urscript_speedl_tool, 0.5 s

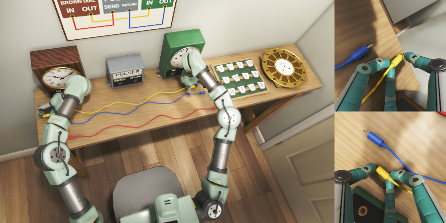R 257 979 619, 18 98 7, -91 20 -37, 21, tips 0 -39 147, 7 4 147, -7 4 146. L -376 973 418, -62 76 -22, -71 -66 -26, 21, tips 0 39 147, 7 -4 147, -7 -4 146. Base. Camera 995, 13 89 43, 99 -14 0

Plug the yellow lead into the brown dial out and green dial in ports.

speedl(in_tool([0.001, 0.003, -0.006, 0.61, -0.01, 0.00]), a=5) # right
rq_move(218) # right
set_thumb([0.000, 0.000, 0.000]) # right
set_index([0.000, 0.000, 0.000]) # right
set_middle([0.000, 0.000, 0.000]) # right
speedl(in_tool([0.000, 0.000, 0.000, 0.00, 0.00, 0.00]), a=5) # left
rq_move(218) # left
set_thumb([0.000, 0.000, 0.000]) # left
set_index([0.000, 0.000, 0.000]) # left
set_middle([0.000, 0.000, 0.000]) # left
set_base([0.000, 0.000, 0.000])
